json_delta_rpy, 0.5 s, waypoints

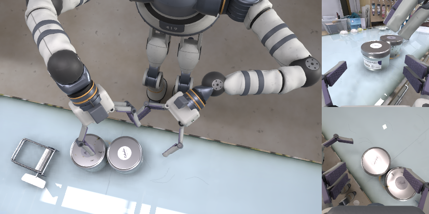R 567 -56 119, 33 42 -85, 77 -64 -1, 120. L 531 24 59, 74 -63 -25, -65 -76 -1, 120. Camera 729 94 835, -35 -7 -93, -22 98 1

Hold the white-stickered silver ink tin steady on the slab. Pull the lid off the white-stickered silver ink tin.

{"right": {"position": {"x": 4.2, "y": 3.9, "z": -5.1}, "rotation": {"roll": 0.5, "pitch": -1.4, "yaw": 1.8}}, "left": {"position": {"x": 1.6, "y": -6.2, "z": -6.8}, "rotation": {"roll": -0.4, "pitch": 0.0, "yaw": 0.4}}}
